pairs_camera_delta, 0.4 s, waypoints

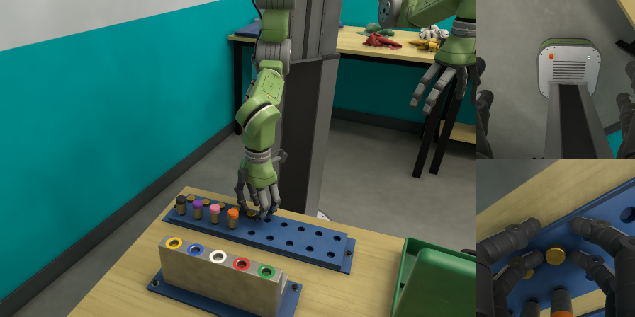R 47 125 885, 2 85 52, 63 40 -67, 27, tips 18 -21 146, 18 21 147, -18 21 146, -18 -21 146. L 478 -132 822, 0 86 52, -92 20 -33, 126, tips 18 74 147, 18 -74 147, -18 -74 147, -18 74 147. Base. Camera 595, -1 -86 -51

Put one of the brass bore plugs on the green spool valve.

R: position x=-1 y=+1 z=+3 rotation rx=+0.2 ry=-0.2 rz=-0.2 grip=-5 thumb thumb_x=+0 thumb_y=+3 thumb_z=+0 index index_x=+0 index_y=-4 index_z=+0 middle middle_x=+0 middle_y=-3 middle_z=+0 ring ring_x=+0 ring_y=+3 ring_z=+0 | L: position x=+0 y=+0 z=+0 | base forward=+0 left=+0 turn_left=+0.0
